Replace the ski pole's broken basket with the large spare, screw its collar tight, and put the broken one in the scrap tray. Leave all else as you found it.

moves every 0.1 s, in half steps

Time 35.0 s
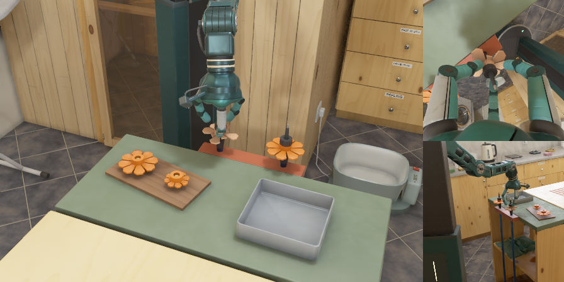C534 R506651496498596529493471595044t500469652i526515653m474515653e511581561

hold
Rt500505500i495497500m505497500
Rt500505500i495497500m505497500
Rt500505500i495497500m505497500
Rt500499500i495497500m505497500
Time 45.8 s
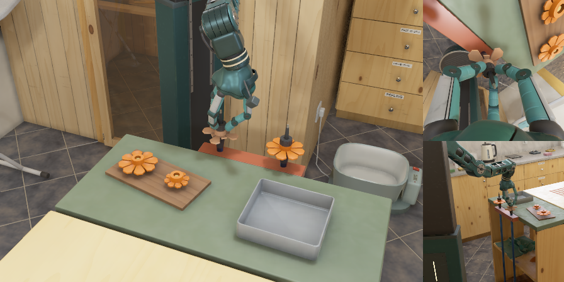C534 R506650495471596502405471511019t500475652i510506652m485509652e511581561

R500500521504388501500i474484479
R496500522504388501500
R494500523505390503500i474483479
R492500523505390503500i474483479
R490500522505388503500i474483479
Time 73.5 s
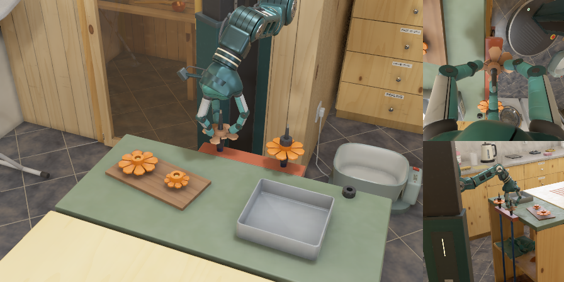C534 R507654495500600500575500567045t500469652i527515652m473515652e545606567

R500508500
R500504500
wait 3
R500502500
hold
hold
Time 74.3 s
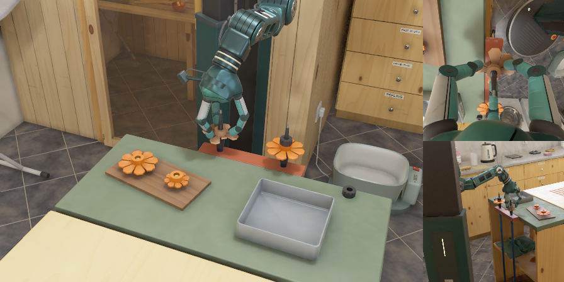C534 R507655495500600500575500567045t500469652i527515652m473515652e545606567

R500504500t500502500i498499500m502499500
Rt500504500i496498500m504498500
Rt500504500
Rt500504500i496498500m504498500
Rt500504500i496498500m503498500
Rt500504500m503498500
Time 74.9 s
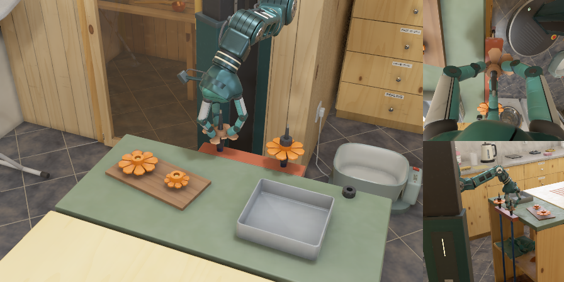C534 R507655495500600500575500567034t500476652i522513652m478513652e545606567

Rt500504500i497498500m503498500
Rt500504500i497498500m503498500
Rt500504500i497498500m503498500
Rt500504500i497498500m503498500
Rt500499500i497498500m499500500
Rt500504498i495497498m505497498
Rt500512494i484491492m516491492
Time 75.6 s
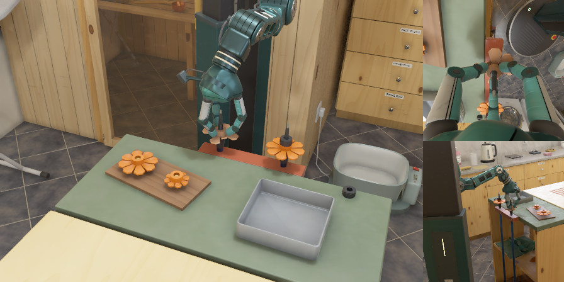C534 R507655495500600500575500567026t500480652i518510652m481511652e545606567

Rt500521489i476486484m526485484
R500498500t500522488i474485482m527484482
R500478500
R500452500500502500500
R500424500500504500500
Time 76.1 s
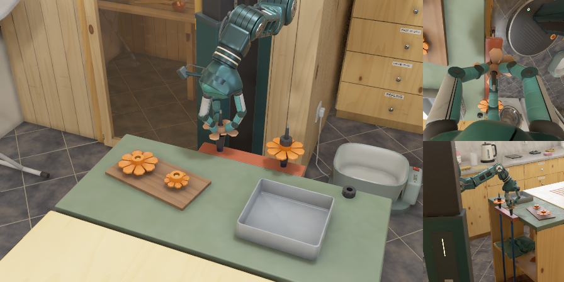C534 R507651495500600500575500566021t500482651i516509651m483510651e545606567

R501408498500504500500
R507408481
R515422460500496500500
R525464432502486499500
R533506410502478499500
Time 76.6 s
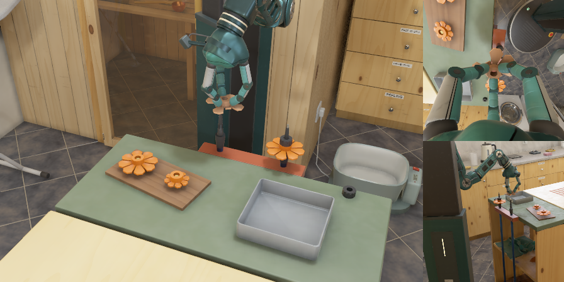C534 R509632488500600500573501568021t500482651i516509651m483510651e542603556

R534538406502476499500
R531556415499478498500
R523574437498482499500
R516588457498488501500
R511594476498494501500
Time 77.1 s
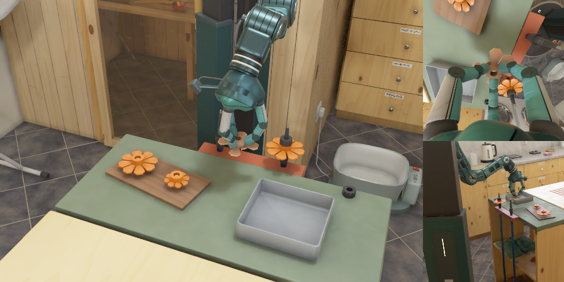C534 R516647469500600501561499580021t500482651i516509651m483510651e542600546

R507594488
R501578496496498499500
R499560498
R498538501498500501500
R501522502
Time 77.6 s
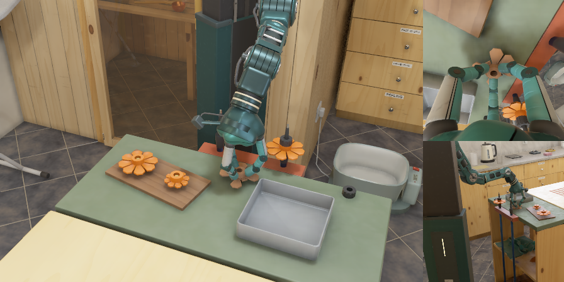C534 R517665467500600500559500581021t500482651i516509651m483510651e542599545

R501510502
hold
R500502500
hold
hold
hold
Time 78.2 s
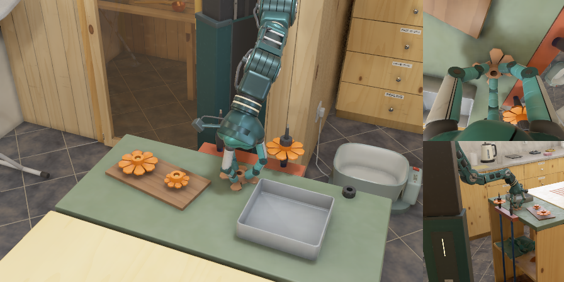C534 R517666467500600500559500581021t500482651i516509651m483510651e542599545

R500498500t500511495i486492493m514492493
Rt500501500i499500500m501500500
R500496500t500499500i501500500m499500500
R500492500t500499500i501501500m499501500
R500472500500502500500t500498499i501501499m499501499
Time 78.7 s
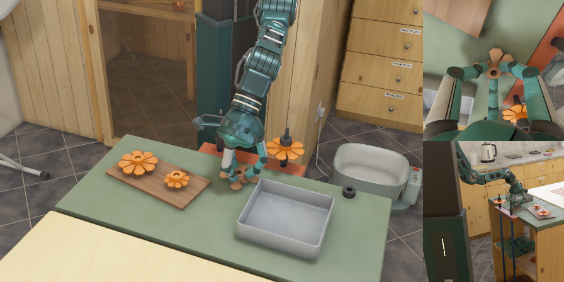C534 R517665467500600500559500580026t500480652i519511652m481511652e542599545

R497450503498506501500t500498499i502501499m498501499
R482430510494510506500t500490500i507504500m493504500
R466424519486514510500t500491501i507504501
R450440528479518515500m495503501
R439464533476518518500
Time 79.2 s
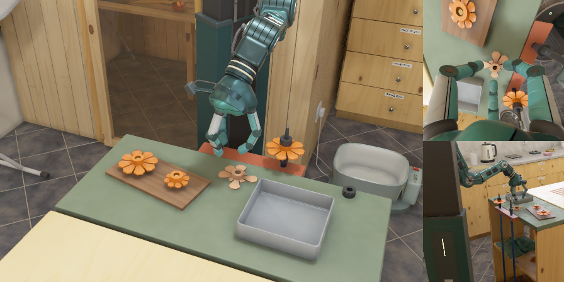C534 R509649471491599489568514572043t500470652i525515652m474515652e543602552

R434482537473518521500
R433488535471516521500t500499500
R433492535470516519500
R431490536470516518500
R431490536468514518500
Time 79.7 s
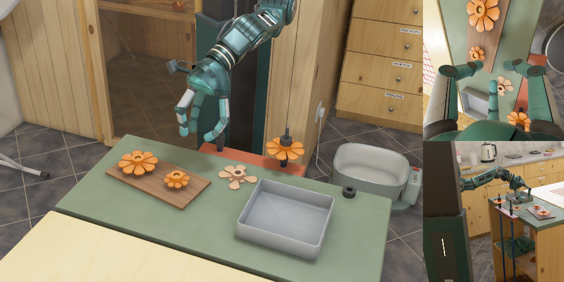C534 R491645479472590467572543554044t500469652i526515652m474515652e545606567

R431490536468514518500
R433492535468514518500
R435492534469514516500
R448494528474510512500
R462494520480508510500
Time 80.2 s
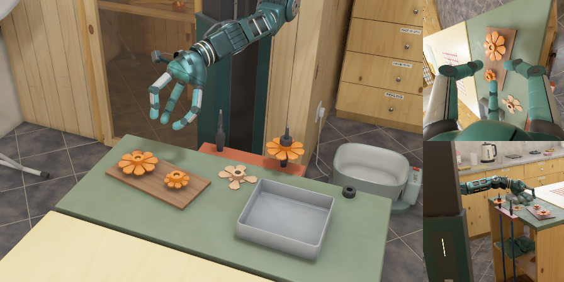C534 R475643487457574449570563533044t500469652i526515652m474515652e548607577

R478498511487504506500
R487498506
R492498502496502501500
R496498501
hold
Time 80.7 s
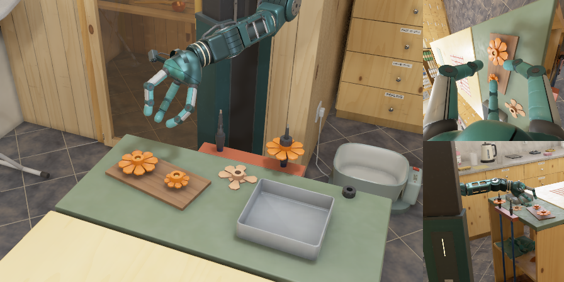C534 R472643488454571446569566528044t500469652i526515652m474515652e549607578

hold
R491502492507500496500
R482506481515502489500
R472508471523502480500
R471512465527500477500
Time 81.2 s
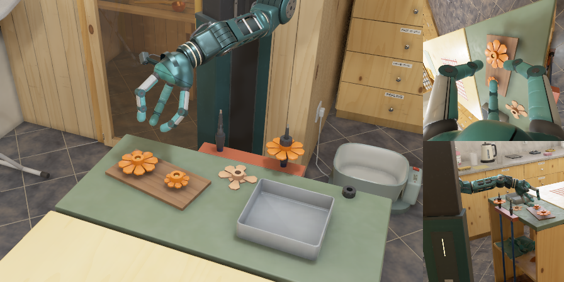C534 R468644484461580455575556535044t500469652i526515652m474515652e544606571

R467512462528498475500
R468512464530498474500
R471514465530500474500
R474518468530500476500
R477524473528500477500
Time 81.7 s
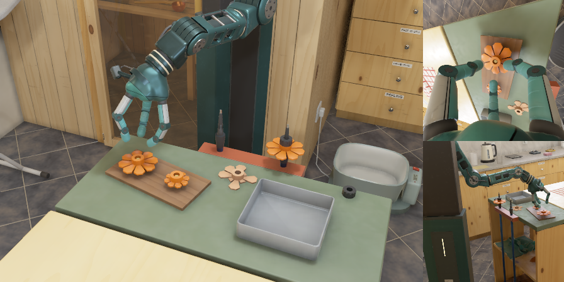C534 R461649476481596478584527546044t500469652i526515652m474515652e529599551

R481528479528500477500
R487536485528500477500
R491538490525500480500
R497536497518500484500
R500528500512500490500
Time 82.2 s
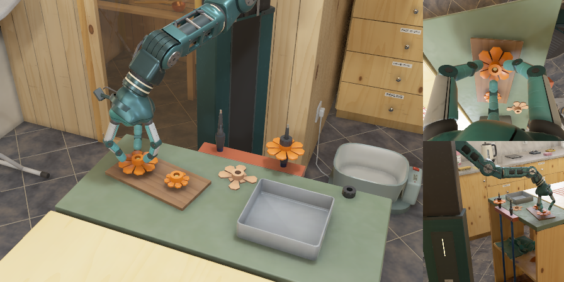C534 R459657474498600498587503549044t500469652i526515652m474515652e515585535

R501520502
R501512502
R501508502
R500504500
hold
hold
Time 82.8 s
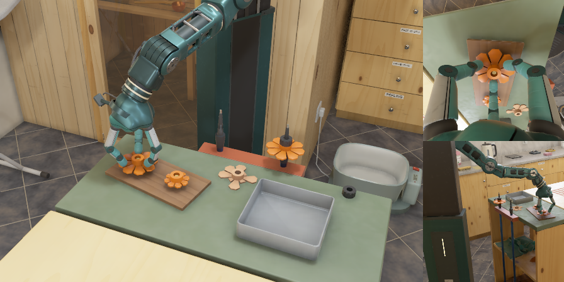C534 R459661474500600500587500549044t500469652i526515652m474515652e513583532

Ri501501501
hold
Rt500502500i499499500m502499500
Rt500504500i496498500m504498500
hold
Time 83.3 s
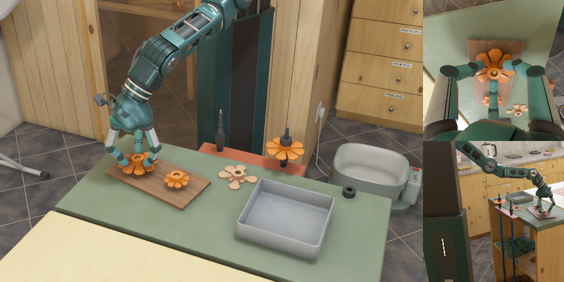C534 R459661474500600500587500549040t500472652i524514652m476514652e513583532

Rt500504500i496498500m504498500
Rt500504500i496498500m503498500
Rt500504500i496498500m503498500
Rt500504500i496498500m503498500
Rt500504500i496498500m504498500
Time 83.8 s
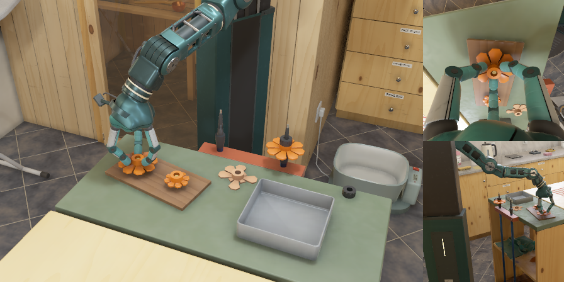C534 R459661474500600500587500549028t500478652i519511652m480512652e513583532

Rt500504500i496498500m499500500
Rt500504500i496498500
Rt500504500i501500500
R500502500t500503498i494497497m508496497
Rt500512493i483490490m518489491
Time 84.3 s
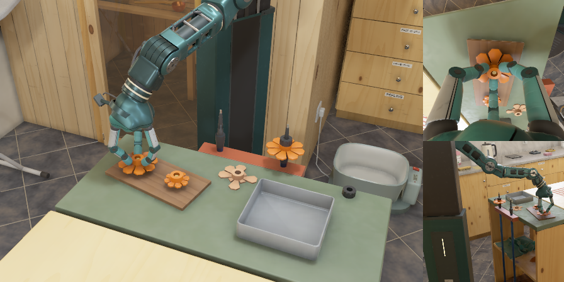C534 R459661474500600500587500549025t500482652i518510652m480512652e513583532

Rt500519489i473485482m527484484
R500496500t500515492i479488487m521488488
R500478500t500513494i481489489m520489490
R500454500
R509432501495500504500
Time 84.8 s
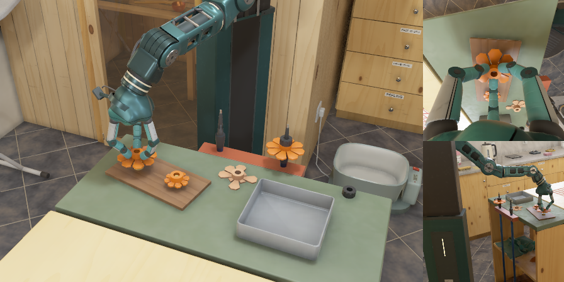C534 R459655474499600500587501549022t500483651i516509651m481511652e514584534

R518420505488500508500t500515492i479488487m522487487
R532426509479500513500t500517491i476486485m525486485
R543438510472498519500t500519489i474485482m528484482
R550452512469498522500i473484482
R553456511469498522500
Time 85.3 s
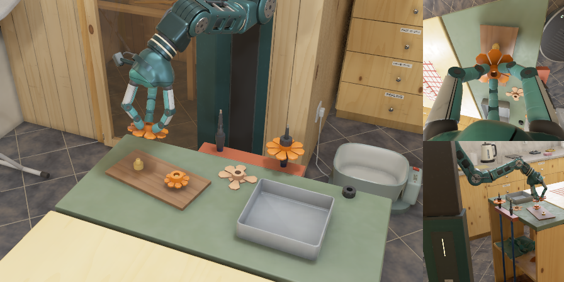C534 R468638476484596478585525547021t500483650i516509651m481511652e528598548

R566460511472494519500t500519490
R586462514480490517500
R599470516497484509500
R605480514515480500500
R595492511526480490500
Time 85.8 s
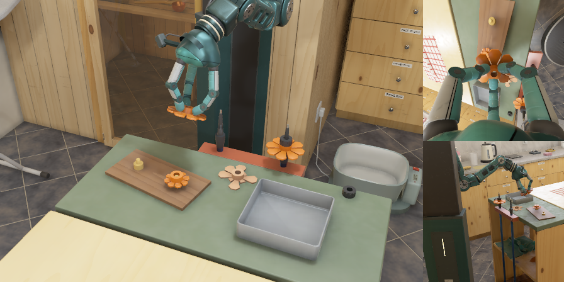C534 R491630479480594471576534556021t500484650i516509651m481511652e541605562

R582502508531480486500
R571506506533480484500
R564506505532480482500
R554506505528484483500
R539504505521488485500
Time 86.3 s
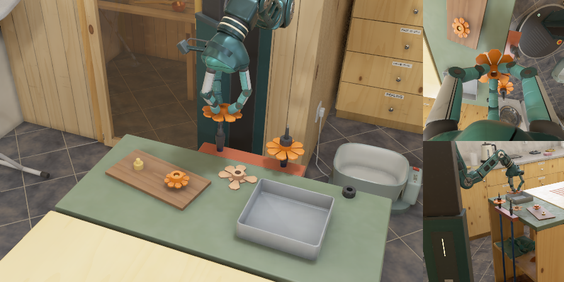C534 R507631481495600493569509572021t500484650i516509651m481511652e542603555

R526504503514492490500t500515493i478487487m525486485
R515502502508496493500t500512495i482489490m521489488
Rm521489488
R502500501i481489489m521489488
Rm521489488
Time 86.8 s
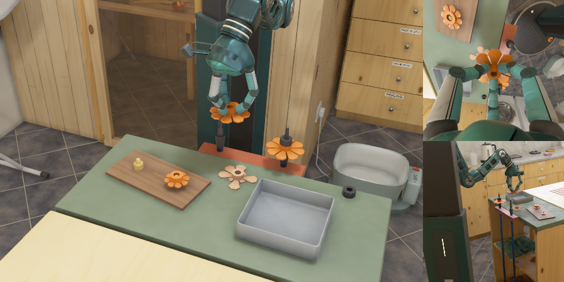C534 R511632482500600500567500574022t500483651i516509652m481511652e541602552

hold
hold
R491500524502504499500
R481504548502510499500
R477512563500512500500
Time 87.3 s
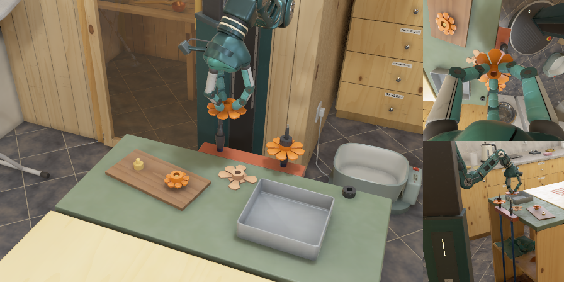C534 R509632486500600500569500572022t500483651i516509652m481511652e541603555

R479520563500512500500
R486530544500508500500
R495540518
R501554502
R499560498
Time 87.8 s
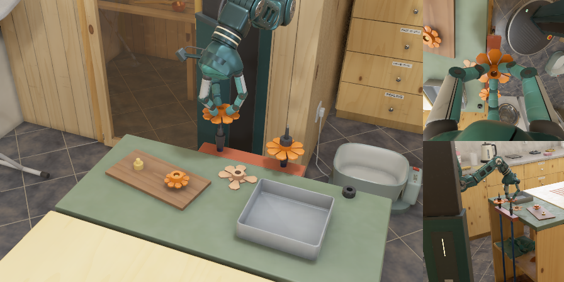C534 R507643495500600500573500568022t500483651i516509652m481511652e544605565

R500556500
R500544500t500515492i479487487m524487486
R500538500t500514493i481488488m522488487
R500534500t500513493i482488489m521489488
R500526500i482488490m521489488
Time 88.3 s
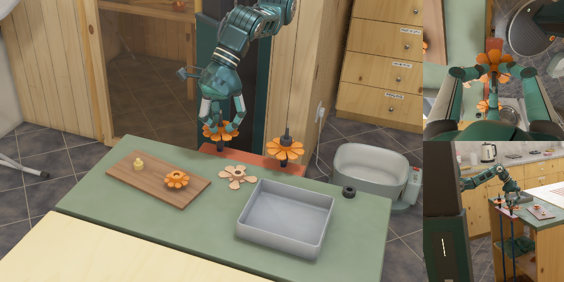C534 R506654495500600500573500568022t500483651i516509652m481511652e545606567

R500516500i482488490m521489488
R500510500
R500506500t500512494i481488489m521489488
Rt500514493i480487488m523488487
Rt500516492i477486486m525487485
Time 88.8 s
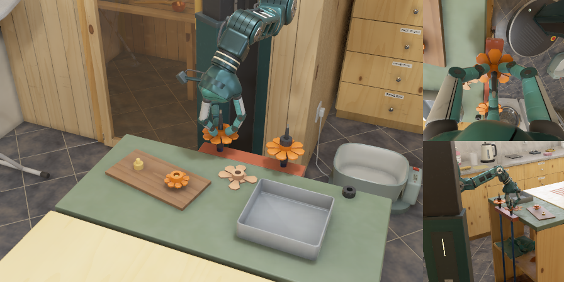C534 R506655495500600500573500568022t500483651i516509652m481511652e545606567

Rt500518490i475484483m528485482
Rt500519490i474484482m529485481
Rt500514493i480487488m523488487
Rt500505498i493496497m508496497
R500500500t500499500i501500500m499500500
R500498500t500499500i501501500
R500494500t500498500i501501500m499501500
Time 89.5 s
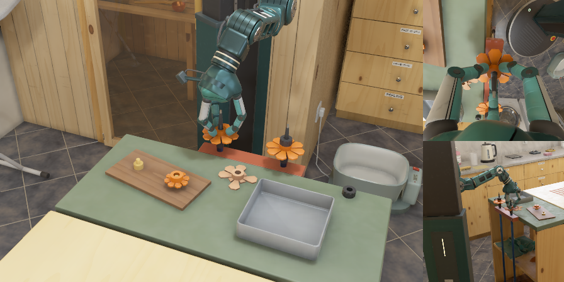C534 R506655495500600500573500568026t500481652i518510652m479512652e545606567

R502470499t500498500i502501500m499501500
R502444499t500493500i506503500m495503500
R505420496496498501500t500491500i508505500m493504500
R514412492492496500500t500492500m495503500
R532428482482492501500m498501500
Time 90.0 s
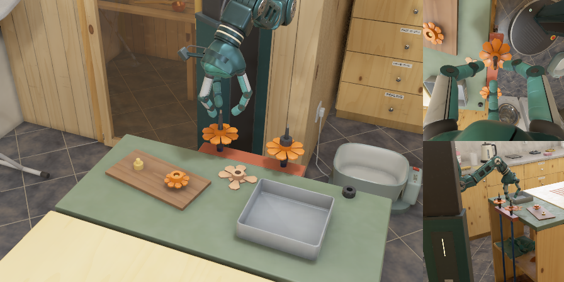C534 R508640494500600497572503569042t500472652i525514652m474515652e544606566

R548454471471488502500t500497500
R555478469466486504500t500499500
R557488468462484507500t500499501
R559494467462484507500
R558494464462484507500
